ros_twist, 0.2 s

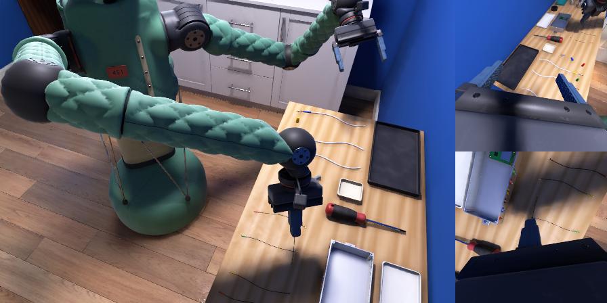R 880 223 80, 40 -9 -91, -22 -98 0, 0. L 543 638 228, 84 -21 -50, -38 -89 -26, 110. Camera 1165 -62 758, -63 26 -73, 40 92 -1

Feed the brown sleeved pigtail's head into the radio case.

right_twist: {linear: {x: 0.007, y: -0.004, z: -0.010}, angular: {x: -0.01, y: 0.00, z: 0.69}}
right_gripper: {position: 0.000}
left_twist: {linear: {x: 0.000, y: 0.000, z: 0.000}, angular: {x: 0.00, y: 0.00, z: 0.00}}
left_gripper: {position: 0.110}
